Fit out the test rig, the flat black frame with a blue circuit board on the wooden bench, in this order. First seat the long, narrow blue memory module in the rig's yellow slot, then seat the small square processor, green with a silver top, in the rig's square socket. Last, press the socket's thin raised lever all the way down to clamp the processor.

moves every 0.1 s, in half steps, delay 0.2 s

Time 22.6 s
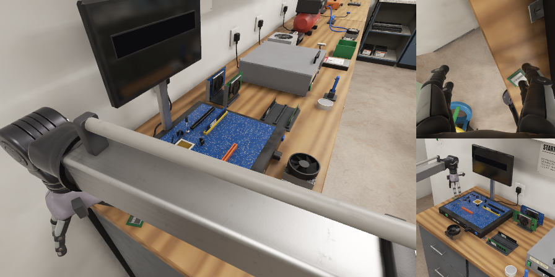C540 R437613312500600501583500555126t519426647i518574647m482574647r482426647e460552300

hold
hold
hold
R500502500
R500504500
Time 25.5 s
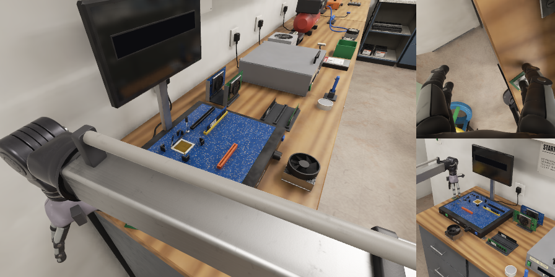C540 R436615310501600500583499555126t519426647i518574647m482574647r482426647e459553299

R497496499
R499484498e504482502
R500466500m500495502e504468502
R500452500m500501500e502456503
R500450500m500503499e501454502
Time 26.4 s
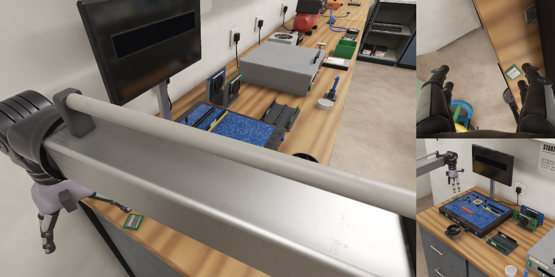C540 R436602310499600500583500555126t519426647i518574647m482574647r482426647e459541299

hold
hold
R506500501t500502500i500498500m500498500r500502500
R512500504t500508500i500493500m500493500r500507500
R519500507t500512500i500488500m500488500r500511500
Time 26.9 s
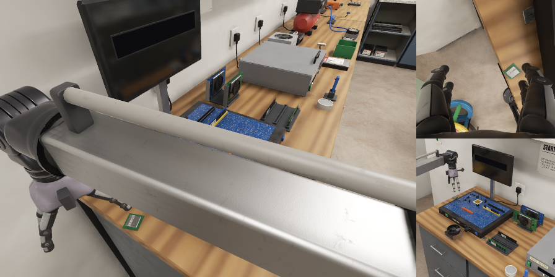C540 R436602310499600500583500555126t519426647i518574647m482574647r482426647e459541299

R521500508t500511500i500489500m500489500r500510500
R524500508t500508499i500489499m500490499r500510499
R524500508t500506499i500489499m500490499r500510499
R524500508t500505500i500489500m500490500r500510500
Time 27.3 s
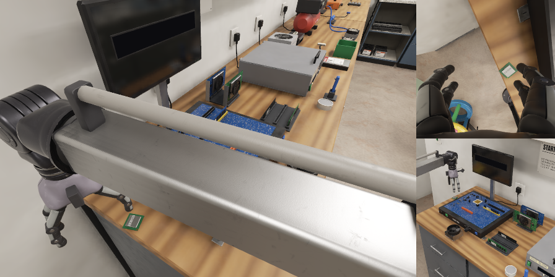C540 R440602311499600500583500555106t519439647i518561647m482561647r482438647e464541300

R524500508t500506501i500487499m500488500r500511500
R524500508t500507500i500487494m500488496r500512497
R524500508500502500500t500508500i500487490m500489493r500511494
R524500508t500508500i500487486m500488487r500512488
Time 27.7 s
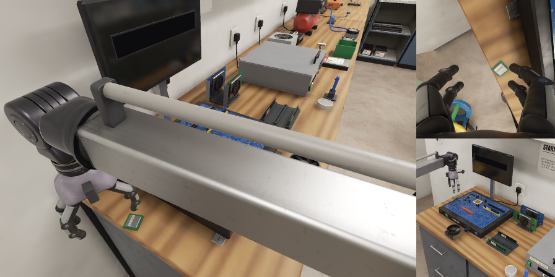C540 R446602313499600500583501555084t519446647i518546646m482548647r482451647e469541302

R523500509t500508497i500489490m500488488r500512487
R524500508t500509493i500490494m500489491r500511490
R524500508t500509490i500492498m500490496r500510495
R518500505t500512487r500508498
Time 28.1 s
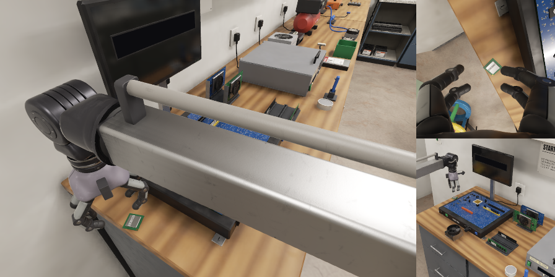C540 R451602315499600500584501555057t519457645i518530632m482532633r482468634e474541303

R510500505t500511490
Rt500509495
Rt500506499m500499500
R500500500t500502501
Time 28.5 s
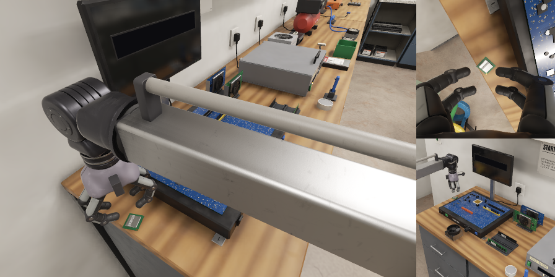C540 R454602317499600500584501554036t518471631i518523631m482524631r482476631e477541304

Rt500503500
hold
Rt500502499
hold
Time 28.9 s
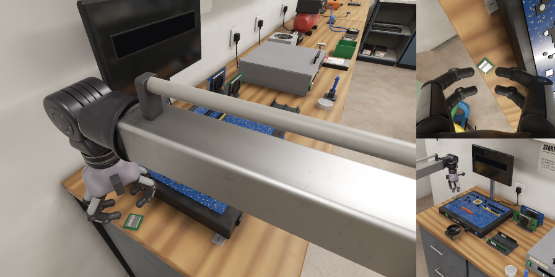C540 R454602317499600500584500555031t519476631i518523631m482523631r482477630e477541304

hold
R500504500
R500518500e500518500
R500536500e500534500
R500550500e500544500
R500554500e500546500
